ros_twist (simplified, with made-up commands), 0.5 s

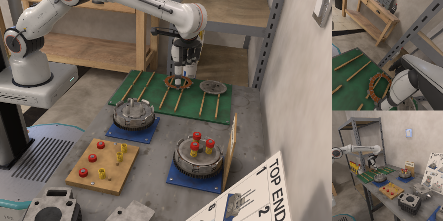R 699 4 856, 0 0 -100, -11 99 0, 92, tips 21 -12 176, 21 142 178, 9 62 105, -14 57 94, -30 55 85. Camera 804 -1033 1374, -12 82 -56, 98 17 5

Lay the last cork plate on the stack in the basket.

twist: {linear: {x: 0.001, y: -0.001, z: -0.005}, angular: {x: 0.00, y: -0.01, z: 0.00}}
gripper: {position: 0.092}
thumb: {thumb_x: 0.000, thumb_y: 0.000, thumb_z: 0.000}
index: {index_x: 0.000, index_y: 0.000, index_z: 0.000}
middle: {middle_x: 0.000, middle_y: 0.000, middle_z: 0.000}
ring: {ring_x: 0.000, ring_y: 0.000, ring_z: 0.000}
little: {little_x: 0.000, little_y: 0.000, little_z: 0.000}
